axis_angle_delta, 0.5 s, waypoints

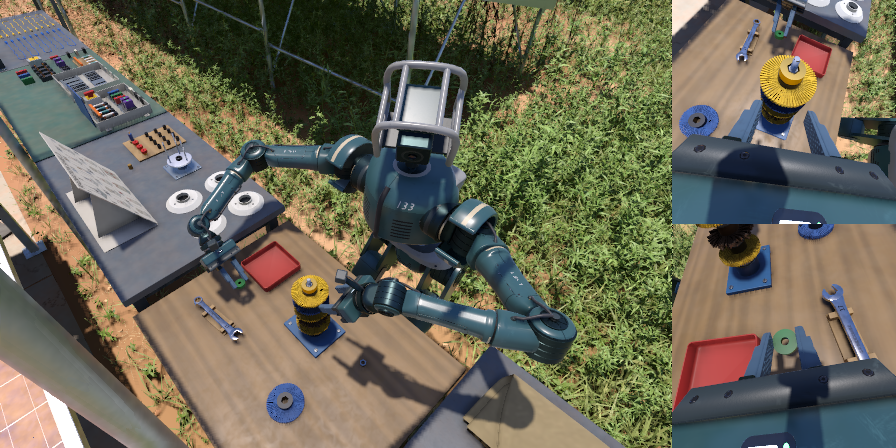R 498 -252 866, -4 76 -64, 100 6 1, 30. L 398 72 1016, 13 -73 -67, -98 -18 1, 58. Base. Camera 748 479 1836, -47 -52 -72, -73 69 -2

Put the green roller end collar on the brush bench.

right position: 0.6 -1.8 -4.0; rotation: -0.39 0.23 0.89 1.3; gripper: 0.0
left position: 0.6 -4.0 0.5; rotation: -0.98 -0.05 -0.17 3.2
base: 0.0 0.0 0.0
